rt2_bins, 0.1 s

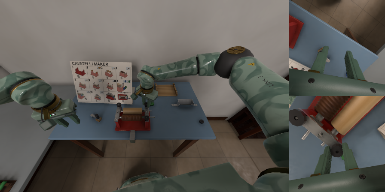R 489 -94 125, 0 0 -100, 70 71 0, 24. L 397 261 197, 1 -1 -100, -14 99 -1, 36. Base. Camera 145 -14 590, 66 -13 -74, -19 -98 0

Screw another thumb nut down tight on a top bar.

0 128 128 128 127 128 85 255 128 128 128 128 128 128 172 128 128 128
